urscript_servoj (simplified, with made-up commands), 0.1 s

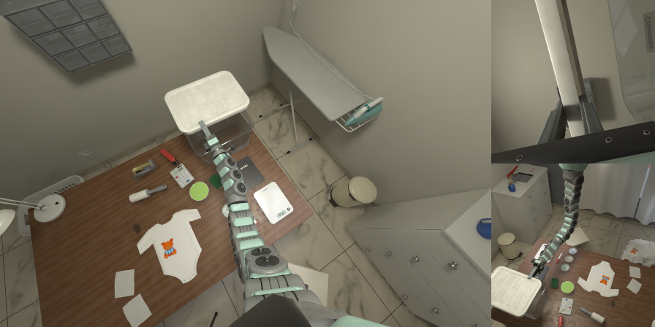R joints 26 4 -7 17 -62 9 -42, 792 -94 1132, 99 -1 11, 11 0 -99, 23. Torso joints 531. Base. Head -31 69. Camera 268 -29 1833, 31 -19 -93, -52 -85 0
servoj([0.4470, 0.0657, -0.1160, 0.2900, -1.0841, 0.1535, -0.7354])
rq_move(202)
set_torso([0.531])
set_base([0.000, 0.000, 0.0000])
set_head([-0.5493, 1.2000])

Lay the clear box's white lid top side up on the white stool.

servoj([0.4695, 0.0529, -0.1228, 0.3032, -1.0641, 0.1746, -0.7608])
rq_move(255)
set_base([0.000, 0.000, -0.0001])
